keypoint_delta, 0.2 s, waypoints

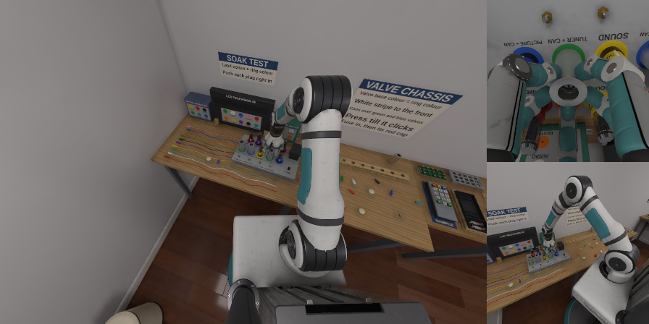R 171 786 594, 0 100 1, -19 0 98, 33, tips 0 -24 146, 24 -7 146, 14 20 145, -14 20 146, -23 -7 146. Base. Camera 912, 0 84 55, 100 0 0

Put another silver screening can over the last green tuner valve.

R500512499498499515503499487t500518490i471507482m485479485r516479485l527509484
